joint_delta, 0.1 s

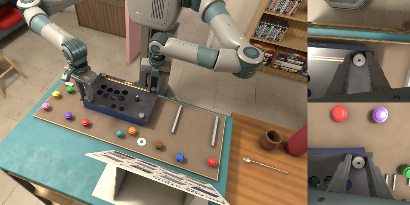R joints 83 29 -88 97 -97 90 -103, 622 -118 86, 0 0 -100, -15 -99 0, 31. L joints 82 39 -90 130 -97 90 104, 451 148 88, -1 0 -100, -23 97 0, 31. Torso joints 714. Base. Camera 1128 319 825, -62 -15 -77, -32 94 8

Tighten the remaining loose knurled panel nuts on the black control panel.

R508500488500507490120500 L483500520499498516882500 B500500500
